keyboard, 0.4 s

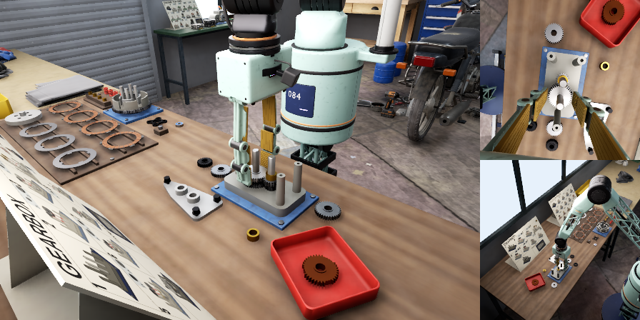R 22 358 587, 0 100 0, -69 0 -72, 63. Base. Camera 1245, -2 50 86, 100 3 0

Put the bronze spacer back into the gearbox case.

> r36 x26
